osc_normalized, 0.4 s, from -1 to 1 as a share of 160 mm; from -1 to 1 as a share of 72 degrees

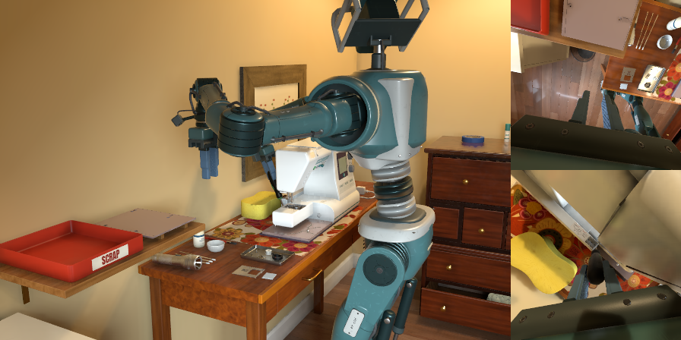R 513 -294 946, -30 -16 -94, -82 55 16, 25. L 357 328 1098, 0 0 -100, -1 -100 0, 23. Base. Camera -393 1389 1382, 49 -85 -21, -87 -50 -2

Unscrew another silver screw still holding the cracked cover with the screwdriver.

[-0.003, 0.006, 0.001, -0.194, -0.108, -0.616, 1.00, 0.000, 0.000, 0.000, 0.000, 0.000, 0.000, 0.58, 0.000, 0.000, 0.000]
